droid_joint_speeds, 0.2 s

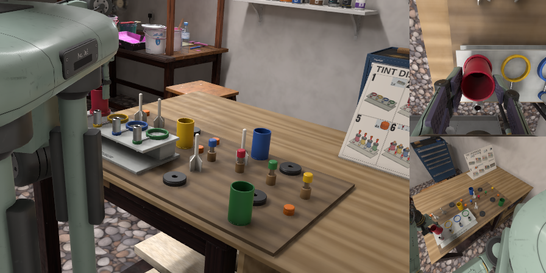R joints -56 109 66 101 -115 -108 -18, 667 11 143, 0 0 -100, -57 -82 0, 48. Torso joints 597. Base. Camera -534 -393 498, 93 6 -36, 9 -99 6

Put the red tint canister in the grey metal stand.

[0.00, -0.01, 0.00, 0.01, 0.00, 0.01, 0.00, 0.51, 0.000, 0.000, 0.000, 0.00]
